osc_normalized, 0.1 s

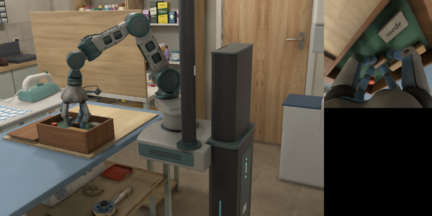R 456 197 91, 7 13 -99, -3 99 12, 19, tips 0 -18 158, 43 0 158, 0 20 157, -27 0 158. Base. Camera -558 1188 584, 48 -82 -31, -87 -49 -4

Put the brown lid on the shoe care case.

[0.009, -0.002, 0.074, 0.000, 0.000, 0.000, 0.76, 0.000, 0.000, 0.000, 0.000, 0.000, 0.000, 0.000, 0.000, 0.000, 0.000, 0.000, 0.000, 0.000, 0.000, 0.000]
